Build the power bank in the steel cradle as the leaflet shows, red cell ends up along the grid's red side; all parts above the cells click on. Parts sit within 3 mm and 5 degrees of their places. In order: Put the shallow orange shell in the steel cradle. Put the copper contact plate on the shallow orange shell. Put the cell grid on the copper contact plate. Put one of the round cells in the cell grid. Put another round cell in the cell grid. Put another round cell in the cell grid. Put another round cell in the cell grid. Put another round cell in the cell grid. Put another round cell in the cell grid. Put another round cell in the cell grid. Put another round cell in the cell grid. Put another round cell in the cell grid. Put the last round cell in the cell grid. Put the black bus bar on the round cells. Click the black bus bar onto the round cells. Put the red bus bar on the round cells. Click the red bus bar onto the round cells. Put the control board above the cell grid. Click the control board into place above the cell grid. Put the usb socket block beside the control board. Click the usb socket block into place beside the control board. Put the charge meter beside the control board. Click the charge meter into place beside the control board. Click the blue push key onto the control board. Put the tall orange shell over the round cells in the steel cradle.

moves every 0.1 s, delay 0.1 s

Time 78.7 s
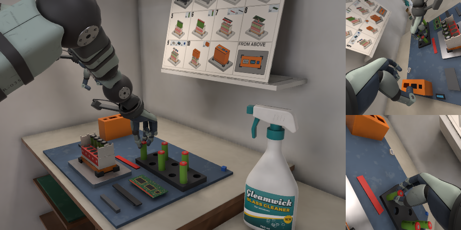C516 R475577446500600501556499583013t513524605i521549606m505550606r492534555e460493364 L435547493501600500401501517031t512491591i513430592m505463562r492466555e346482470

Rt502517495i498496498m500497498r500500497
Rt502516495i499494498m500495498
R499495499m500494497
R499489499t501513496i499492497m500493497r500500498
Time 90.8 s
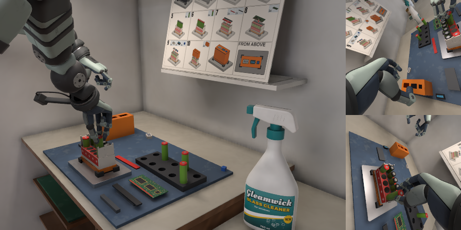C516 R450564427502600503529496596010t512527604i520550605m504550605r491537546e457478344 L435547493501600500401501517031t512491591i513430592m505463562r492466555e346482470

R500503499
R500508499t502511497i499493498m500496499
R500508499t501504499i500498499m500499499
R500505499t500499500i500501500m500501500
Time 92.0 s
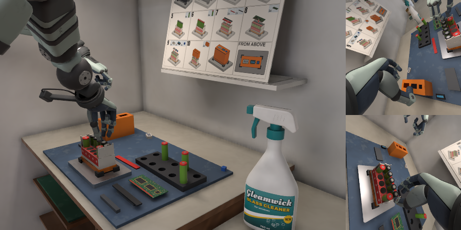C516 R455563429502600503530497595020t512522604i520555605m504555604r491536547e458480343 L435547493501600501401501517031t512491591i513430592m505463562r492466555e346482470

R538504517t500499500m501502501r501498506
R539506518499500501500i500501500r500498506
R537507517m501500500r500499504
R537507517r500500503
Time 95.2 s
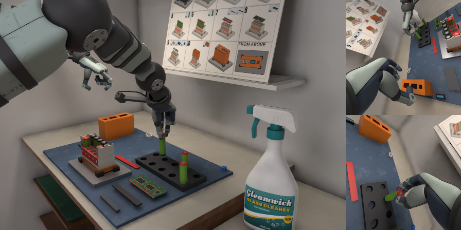C516 R486567444502600503530497595011t512526604i521549606m505549605r492534551e464492354 L435547493501600500401501517031t512491591i513430592m505463562r492466555e346482470

R461476491503500497500i498492497r500500498
R459480491503500497500t502512497r500500498
R458482492503500497500r500501498
R458483492504500497500
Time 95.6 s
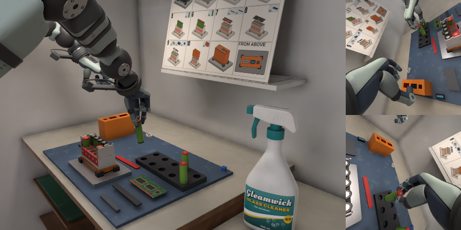C516 R471558442507600507529491595011t512526604i520549606m505549605r492534549e460484350 L435547493501600500401501517031t512491591i513430592m505463562r492466555e346482470

R457483491504500496500t502513496r500501499
R457484491503500496500i498492497r500501499
R457485491503500497500e481485501
R458487491503500497500t502514496i498491497e480487502
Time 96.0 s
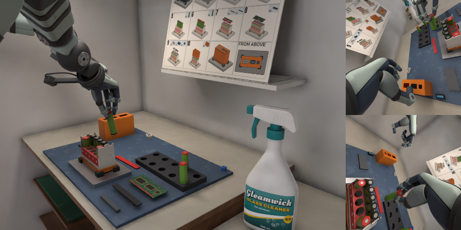C516 R450550439513598513529484594010t512526604i520549606m505549605r492536547e450474349 L435547493501600500401501517031t512491591i513430592m505463562r492466555e346482470

R463494492503500497500m500495498
R471502493502500498500
R482507495501500499500
R491509497501500499500
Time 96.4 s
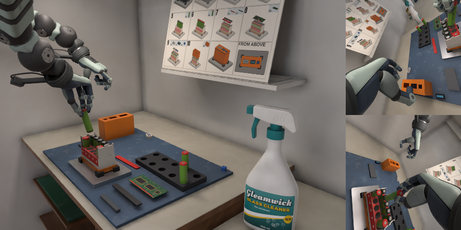C516 R437550437517597516528480594010t512526604i520550606m505549605r492536547e442470352 L435547493501600500401501517031t512491591i513430592m505463562r492466555e346482470

R497506498
hold
hold
hold
R500508498
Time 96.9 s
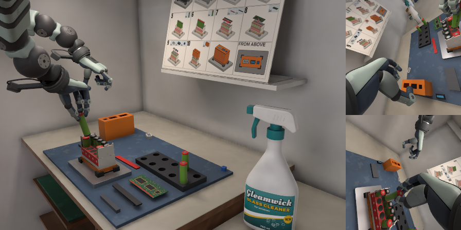C516 R436552437517597517528479594010t512526604i520550606m505549605r492536547e442470353 L435547493501600500401501517031t512491591i513430592m505463562r492466555e346482470

R502517498
R503519500
R503516502
R503512501
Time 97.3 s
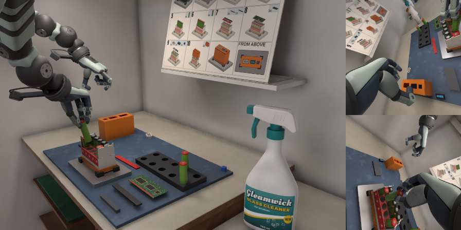C516 R437558437517597517528479594010t512526604i520550606m505549605r492536547e443473356 L435547493501600500401501517031t512491591i513430592m505463562r492466555e346482470

R501507499
R498503497
R497502495499500500500
R499500498496500504500
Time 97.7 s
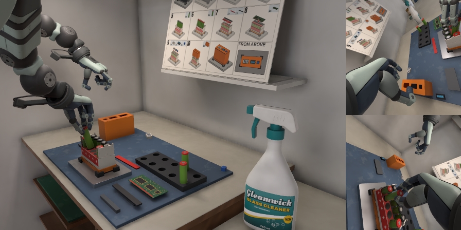C516 R437562438517597516528479594010t512526604i520550606m505549605r492536547e444474359 L435547493501600500401501517031t512491591i513430592m505463562r492466555e346482470

R503499502493500508500
R507500504492500510500
R508502504493500509500
R505504503495500507500
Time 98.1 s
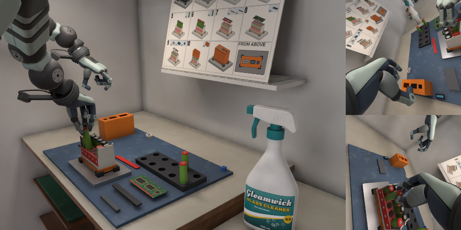C516 R439563439505600507530492595010t512526604i520550606m505549605r492536547e449477357 L435547493501600500401501517031t512491591i513430592m505463562r492466555e346482470

R503505501497500503500
R501503500499500501500
hold
hold
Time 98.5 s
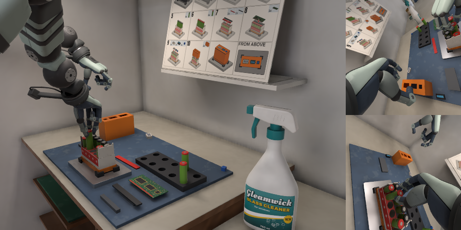C516 R440565440501600503530497595010t512526604i520550606m505549605r492536547e450479358 L435547493501600500401501517031t512491591i513430592m505463562r492466555e346482470

hold
R499503498
R499507499t502510497i498492497m500496498
R499507499t501504499i499497499m500499499
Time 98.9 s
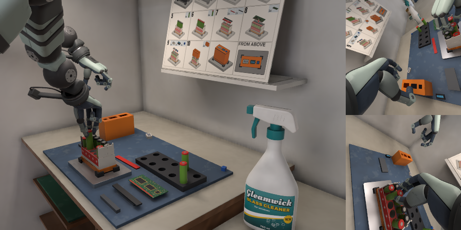C516 R440566440501600503530497595010t512526604i520550606m505549605r492536547e450479359 L435547493501600500401501517031t512491591i513430592m505463562r492466555e346482470

R500505499t500499500i500501500m500501500
hold
Rt500499500i500501500m500501500
R500497498i500502500m500501500
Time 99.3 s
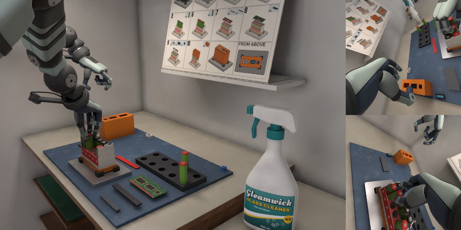C516 R439567440501600503530497595014t512524605i520550606m505550605r492536547e450480359 L435547493501600500401501517031t512491591i513430592m505463562r492466555e346482470

R501493498t500498500i500504500m500503500
R507487497t500497500m500503500
R516485496t501499500r500499502
R531491493t501497500i500504500m500505500r500499504
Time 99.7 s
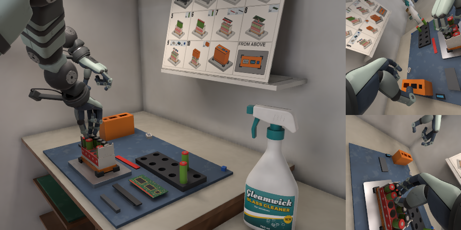C516 R442564439501600503530497595019t511522605i520554606m505553605r492536547e451478356 L435547493501600500401501517031t512491591i513430592m505463562r492466555e346482470

R545498491r500498505e523511482
R550503492t500499500r500499505
R550506492499500500500r500499504
R549506491t500501500r500500503
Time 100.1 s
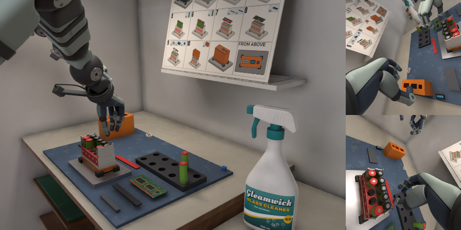C516 R461564436501600502530497595024t512520605i520557606m505557605r492534553e460483348 L435547493501600501401501517031t512491591i513430592m505463562r492466555e346482470

R549505491500500500500r500500502
R549505491
R549505491
R549506491500500500500
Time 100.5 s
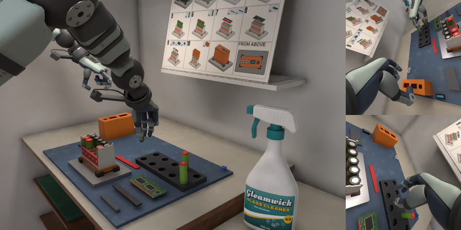C516 R484567431500600502530498595024t512521604i520558606m505557605r492534555e466489343 L435547493501600500401501517031t512491591i513430592m505463562r492466555e346482470

R547506492
R539505493
R527503494500500500500
R513500496
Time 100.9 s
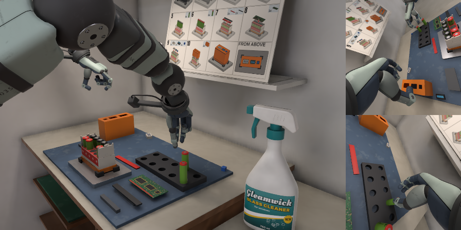C516 R501569428500600501530499595024t512521604i520558606m505557605r492534555e469493342 L435547493501600500401501517031t512491591i513430592m505463562r492466555e346482470

hold
hold
R499499500
hold
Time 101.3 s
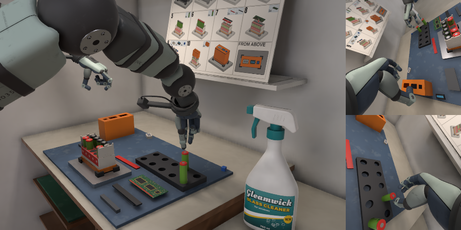C516 R505570427500600501530499595024t512521604i520558606m505557605r492534555e470495342 L435547493501600501401501517031t512491591i513430592m505463562r492466555e346482470

R499500499
R499504499
R499508499
R499511499499500500500
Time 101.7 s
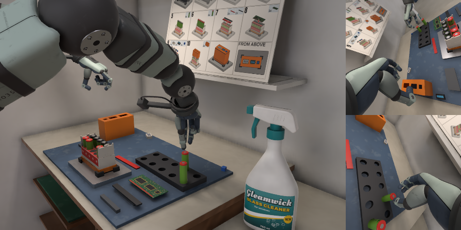C516 R505571428500600501530499595024t512521604i520558606m505557605r492534555e470495343 L435547493501600500401501517031t512491591i513430592m505463562r492466555e346482470

R499512499t500502500i500496499m500498500
R500511499t500505500i500493499m500495500
R500508499
R499505498t500505500i500495500m500495500
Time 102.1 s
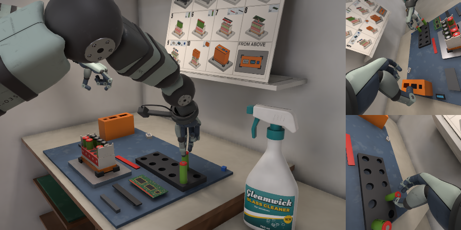C516 R505576428500600500530500595020t512523605i520554605m505556605r492534555e471497344 L435547493501600500401501517031t512491591i513430592m505463562r492466555e346482470

R499503498t500505500i499496500m500495500
Rt500499500i499501500m500495500
Rt501504498i499499499m500499499
Rt501510497i499497499m500498498r500500498
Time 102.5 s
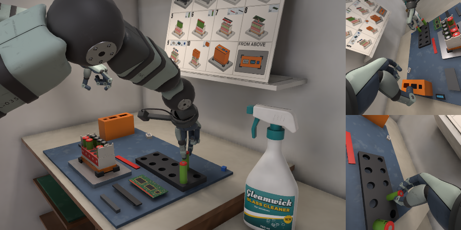C516 R505577427500600500530500595014t512524605i520551605m505550606r492534555e471498344 L435547493501600501401501517031t512491591i513430592m505463562r492466555e346482470

Rt502517495i499493498m500496497
R500499499t501515496r500500497
R499494499t501513496m500494498
R498488499r500500498e500499498
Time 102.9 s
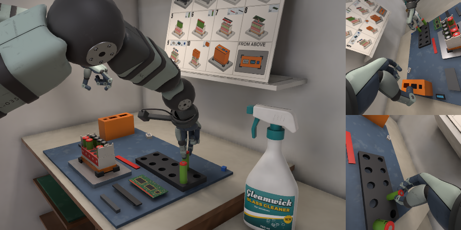C516 R505577427500600500530500595011t513528604i520551605m505551605r492534553e471498344 L435547493501600500401501517031t512491591i513430592m505463562r492466555e346482470

R494480499501500499500r500500498
R487474499502500498500r500500498
R473472500503500498500
R459473500503500497500r500500498
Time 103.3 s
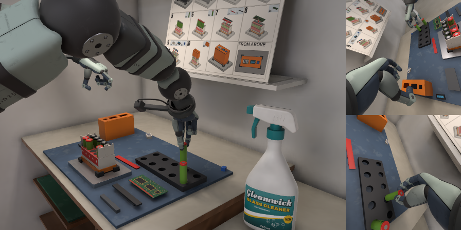C516 R502570428502600501530498595011t513528604i520551605m505552605r492534551e470494342 L435547493501600500401501517031t512491591i513430592m505463562r492466555e346482470

R452477500503500496500
R451481500503500497500
R451483500503500497500r500501498
R450483501503500497500
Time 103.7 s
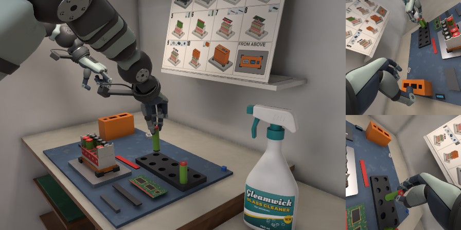C516 R480558429507600507530491595011t513528604i520551605m505552605r492534549e462482337 L435547493501600500401501517031t512491591i513430592m505463562r492466555e346482470

R450484501503500497500
R450484500503500497500
R449485500503500497500i499492497r500501499e478483509
R451487500503500497500
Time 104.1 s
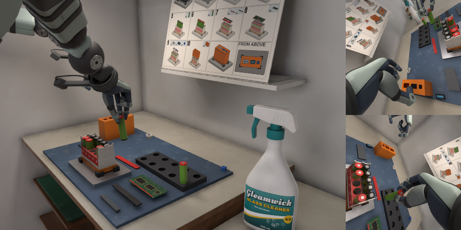C516 R458551431512599512529485594011t513528604i520551605m505551605r492535547e452473340 L435547493501600500401501517031t512491591i513430592m505463562r492466555e346482470

R458494500503500497500
R466502500502500497500
R478508500502500498500
R489510499
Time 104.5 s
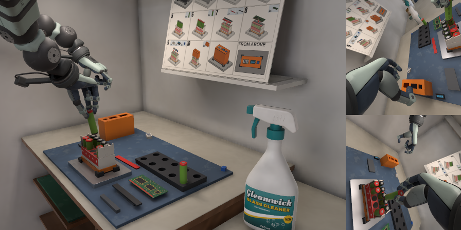C516 R441550432517597515528480594011t513527604i520550605m505551605r492536546e443469347 L435547493501600500401501517031t512491591i513430592m505463562r492466555e346482470

R496507498
hold
hold
hold
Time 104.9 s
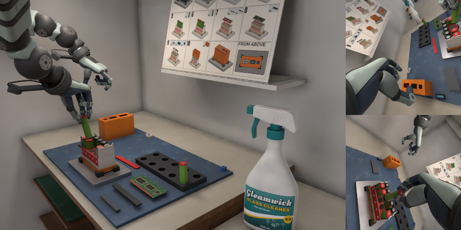C516 R439552432517597516528480594011t513527604i520550605m505551605r492536546e443469348 L435547493501600500401501517031t512491591i513430592m505463562r492466555e347482470

hold
R500499499
R501499499
R501499499
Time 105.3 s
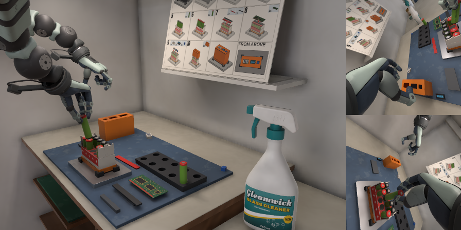C516 R439552433517597516528480594011t513527604i520550605m505551605r492536546e443469348 L435547493501600500401501517031t512491591i513430592m505463562r492466555e346482470

hold
hold
R500508499502500498500
R501516499503500496500
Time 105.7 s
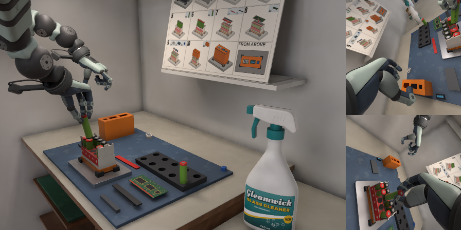C516 R439552433518597517528479594011t513527604i520550605m505551605r492536546e443469349 L435547493501600500401501517031t512491591i513430592m505463562r492466555e346482470

R502518500
R503516501
R502511500
R501508499
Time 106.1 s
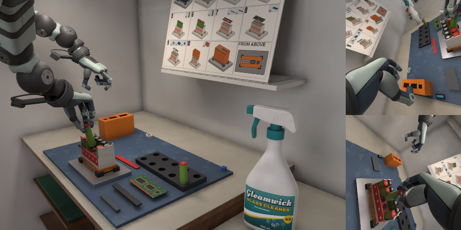C516 R440560433521596518527476593011t513527604i520550605m505551605r492536546e443472354 L435547493501600500401501517031t512491591i513430592m505463562r492466555e346482470

R498504497
R497501496499500500500
R499499498496500504500
R503499502494500508500
